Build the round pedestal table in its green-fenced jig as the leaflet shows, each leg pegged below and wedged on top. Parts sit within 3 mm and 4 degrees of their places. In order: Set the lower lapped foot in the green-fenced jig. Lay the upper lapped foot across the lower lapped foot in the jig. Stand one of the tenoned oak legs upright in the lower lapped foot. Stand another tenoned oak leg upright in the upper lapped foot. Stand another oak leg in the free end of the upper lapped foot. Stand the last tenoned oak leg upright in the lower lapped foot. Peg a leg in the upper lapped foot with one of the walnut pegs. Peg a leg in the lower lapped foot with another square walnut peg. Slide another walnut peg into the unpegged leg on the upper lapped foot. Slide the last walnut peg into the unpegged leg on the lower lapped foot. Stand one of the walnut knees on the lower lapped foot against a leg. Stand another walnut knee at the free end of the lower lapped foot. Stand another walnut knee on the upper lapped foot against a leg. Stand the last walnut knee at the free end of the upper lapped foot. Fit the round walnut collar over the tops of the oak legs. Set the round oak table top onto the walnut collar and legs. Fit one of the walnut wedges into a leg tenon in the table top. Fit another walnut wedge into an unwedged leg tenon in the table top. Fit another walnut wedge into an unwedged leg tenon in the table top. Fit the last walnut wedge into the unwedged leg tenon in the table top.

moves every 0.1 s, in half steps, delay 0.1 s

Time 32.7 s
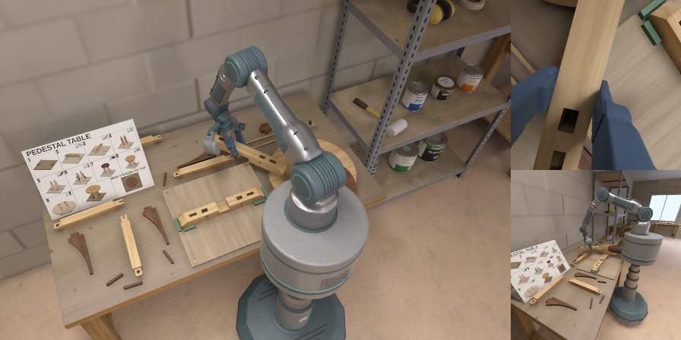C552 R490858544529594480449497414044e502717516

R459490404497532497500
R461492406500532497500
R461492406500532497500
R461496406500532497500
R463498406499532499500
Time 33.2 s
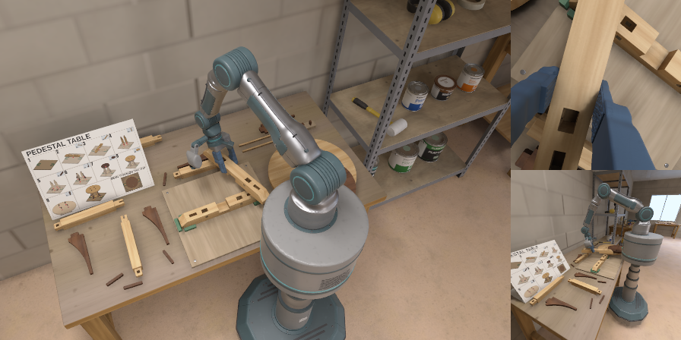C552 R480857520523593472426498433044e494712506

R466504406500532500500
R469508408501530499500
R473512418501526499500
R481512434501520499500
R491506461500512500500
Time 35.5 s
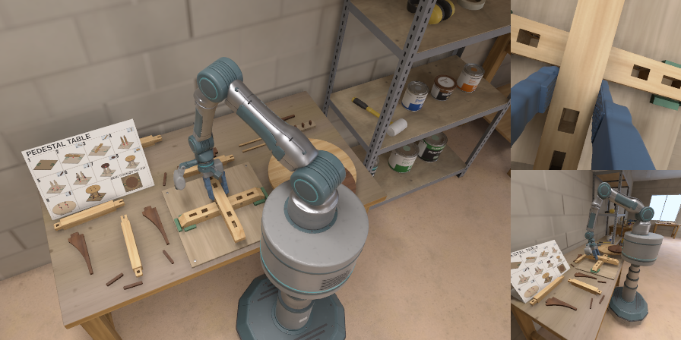C552 R470866495515594468409500458044e483714496

R503516500
R503514500
R503516500
R501518499
R501516499
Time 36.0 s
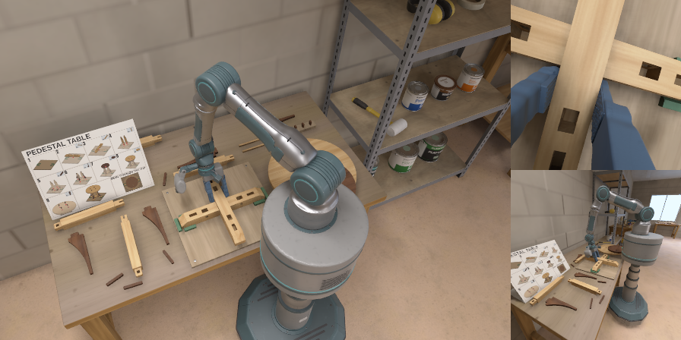C552 R470872495515594468409500458044e482719498

hold
hold
R504500499500500500514
hold
hold
hold
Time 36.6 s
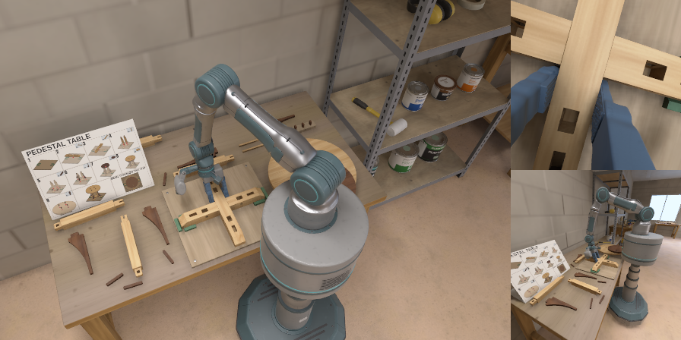C552 R470874495515594468409500458050e481722498

R501494499
R499476499
R496452499501502501500
R496434504501506501500
R496430513500514500500
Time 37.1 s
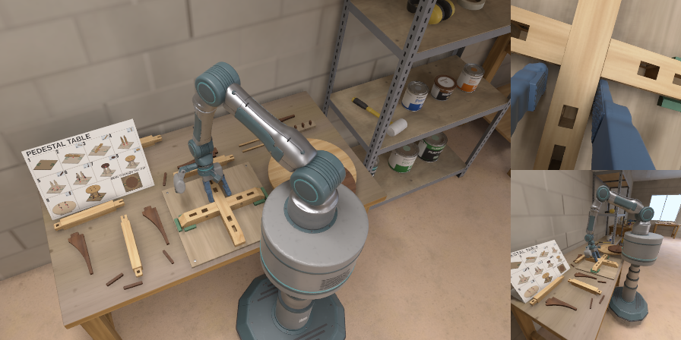C552 R470870495515594468409500458058e482718497

R491448538501534499500
R487472562501554499490
R483488578500564500500
R484494579500566500500
R481496579500566500500
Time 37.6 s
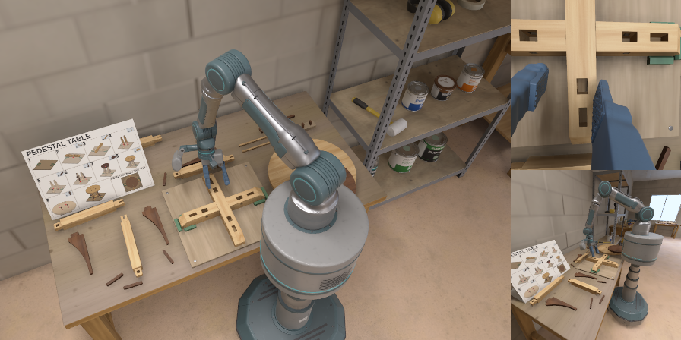C552 R466859506504594466400501492052e490710502

R481498579501566501500
R483502581501566501500
R483504581503566500500
R483508581503566500500
R483510578503566500500
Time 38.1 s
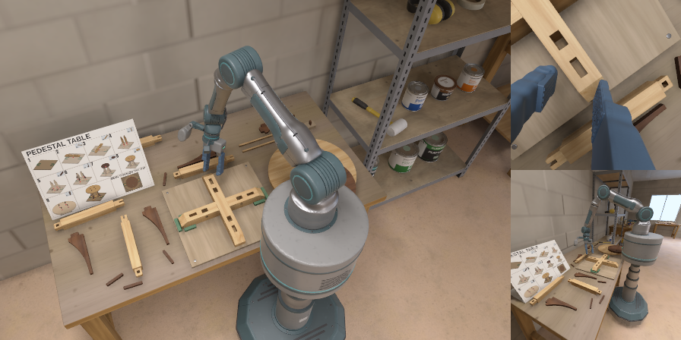C552 R461860527484594470413501550048e499714511

R484516574501564501500
R484518568503560503500
R488518552503550503500
R492514537503536500500
R496506518503520500500
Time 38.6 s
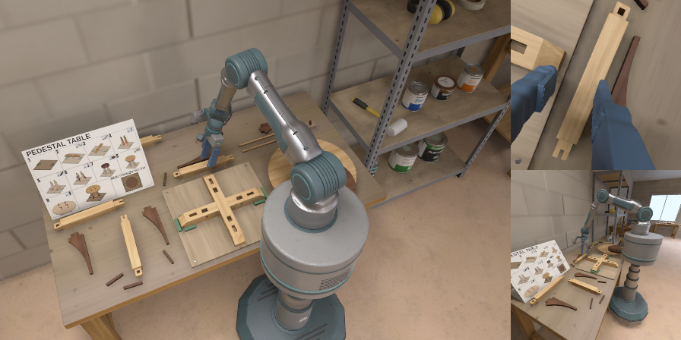C552 R457864546470594484452500588048e502720517

hold
R501498499
hold
R501502499
R501518496
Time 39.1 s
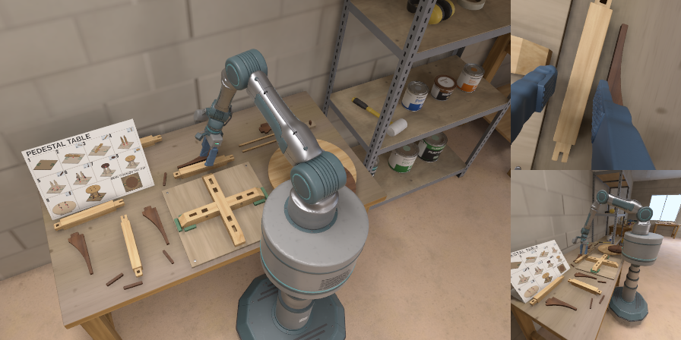C552 R456866548469594487460499592048e502721517

R501536496500498503500
R501544496
R501540499
R503530497
R503522494
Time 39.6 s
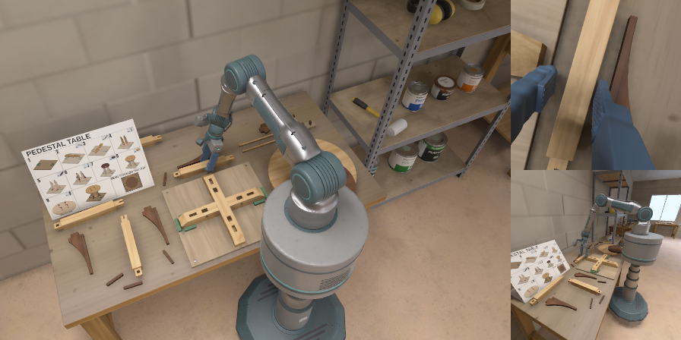C552 R456874548468594487459499591048e501729519

R503510497
hold
hold
R501496499500500500460
R501496499500500500460
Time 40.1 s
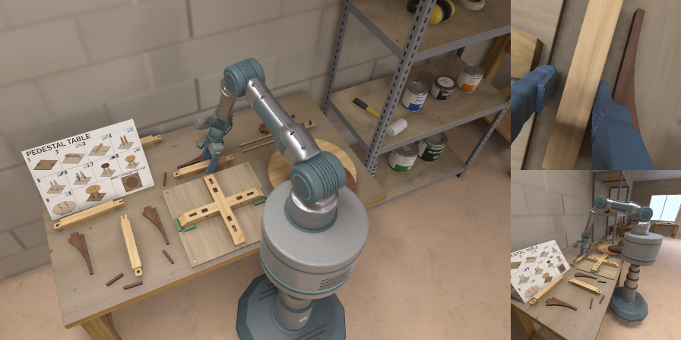C552 R456877548468594487459499591048e501731520

R501496499500500500460
R501498499500500500467
hold
hold
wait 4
R501474499
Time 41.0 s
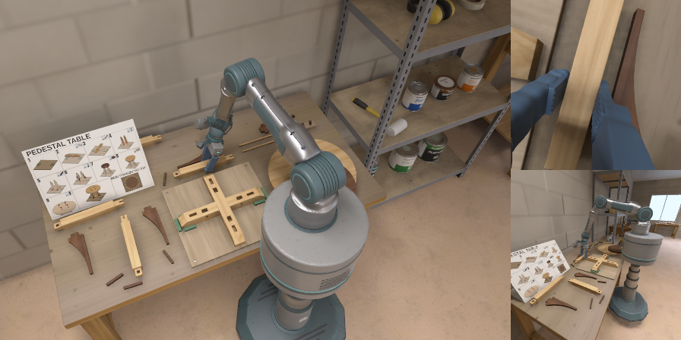C552 R456877548468594487459499591033e501731520

R501450496503498500500
R501422482515490496500
R502412460527480490500
R501414445538472487500
R502428435544466484500
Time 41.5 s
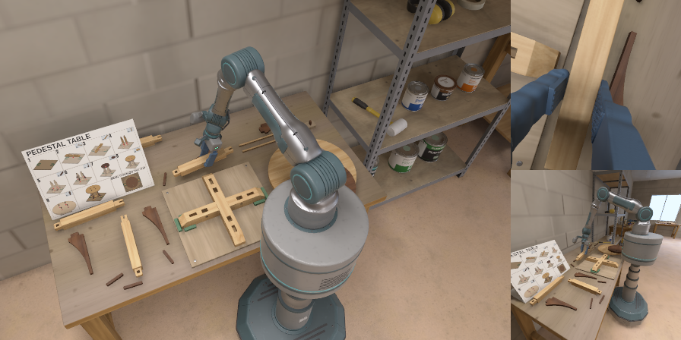C552 R456862543473596497451489586033e499716513

R501438431548464482500
R503442431549464481500
R508444429549464481500
R512446428549464481500
R512446431548464480500
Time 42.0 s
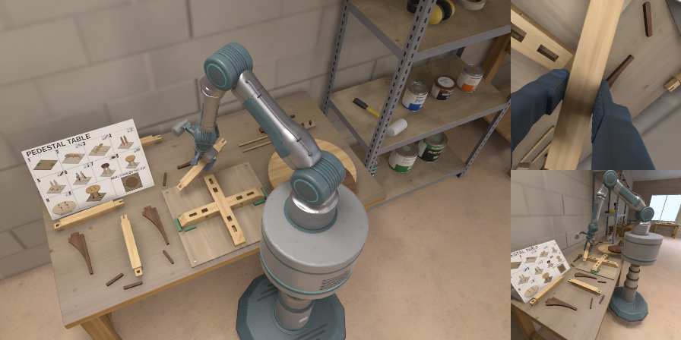C552 R456846526484593533424467556033e491696490

R508446432548464480500
R506446433548464480500
R505446432549464481500
R505450429548464482500
R505454429548464482500
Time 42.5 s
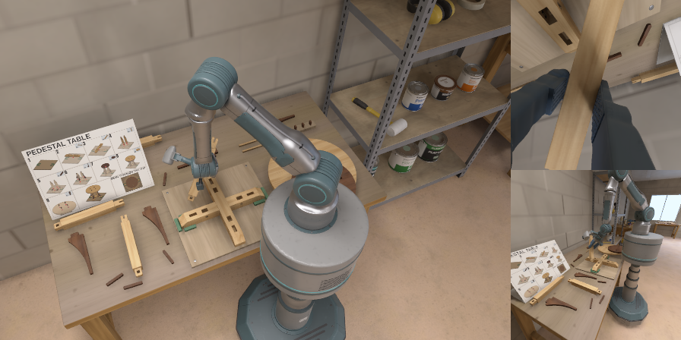C552 R457832509482574565406467512033e482690465

R503462428549464481500
R503472425549464481500
R505486421548464482500
R506498422545466482500
R508504435538472484500
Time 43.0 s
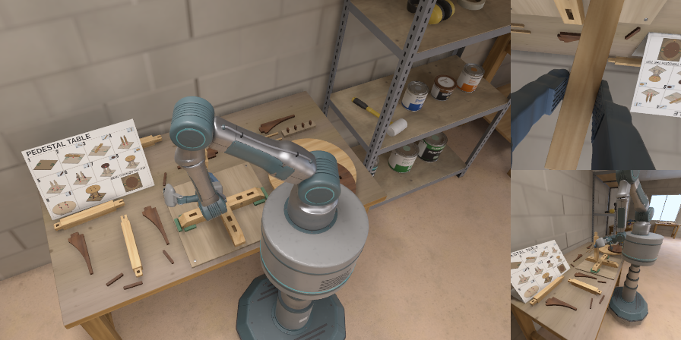C552 R457826489468546583405488470033e470699437

R505504452528478488500
R505502474514488494500
hold
R503496500500500500500
hold
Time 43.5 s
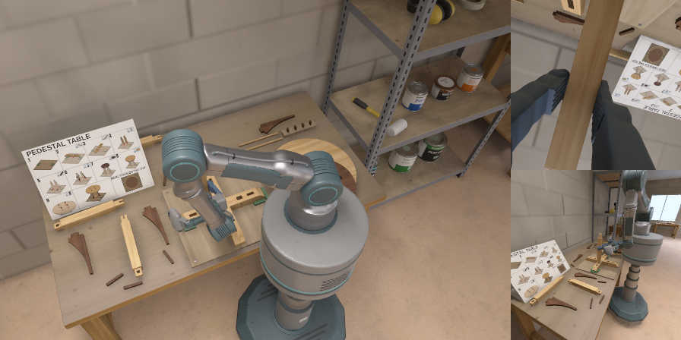C552 R458827480460535585410501457033e465712421

hold
hold
R500508497
R499518499
R499520499501502501500
R501516499
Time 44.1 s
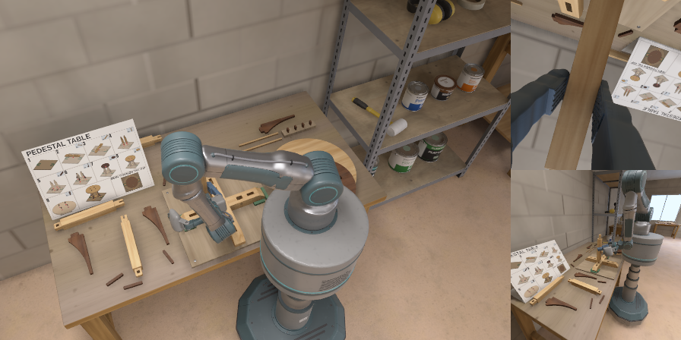C552 R457830480460534585410501457033e464714421

R504520499
R504526499
R503528500
R503526500
R503516500
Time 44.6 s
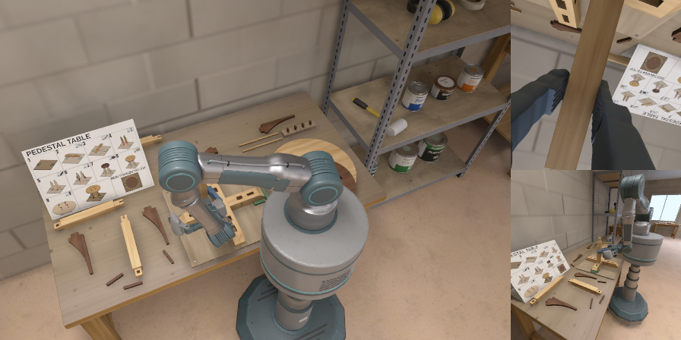C552 R457836480460534585409500458033e461721420

hold
hold
R501502499497500500515
hold
hold
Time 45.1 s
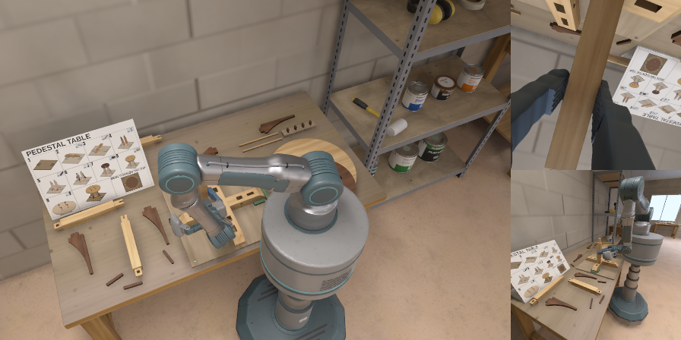C552 R457838480460534585409500458038e461724420

hold
R506494494
R512486476
R515478453500498500500
R510478432500494497500
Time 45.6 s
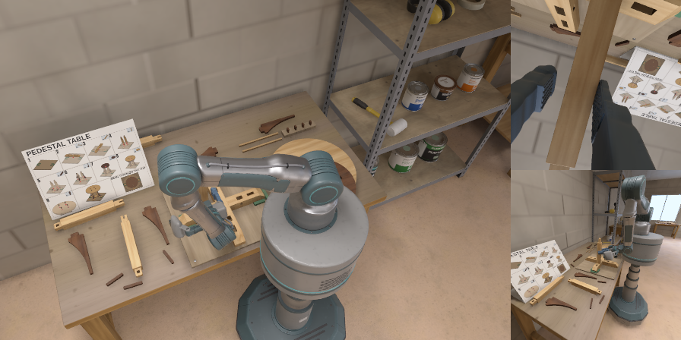C552 R458837477460535585409500458048e461723418

R493484424500490492500
R451504433498478484500
R407522446495464476500
R381534470495456470500
R373534490495454470497
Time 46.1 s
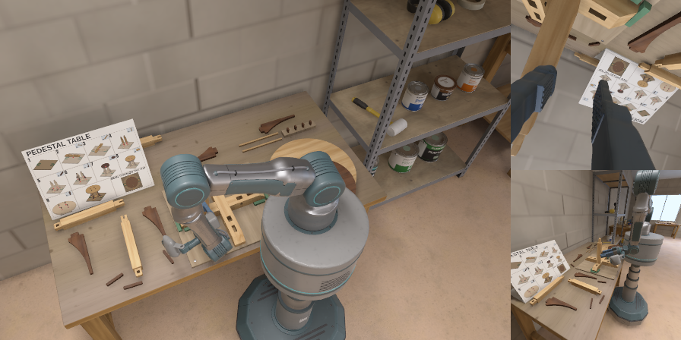C552 R446838461450542576420511441048e467717406

R373534504494454472500
R374534512494452472500
R374532514494450472500
R376532519495450473500
R377532520495452473500
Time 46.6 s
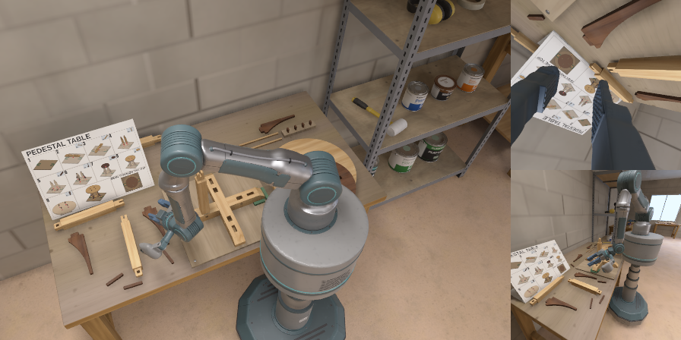C552 R413847462437559550455525414045e463714428

R379532521495452473500
R380530523495452470500
R382532524495450470500
R380530523497452472500
R383530523498454473500
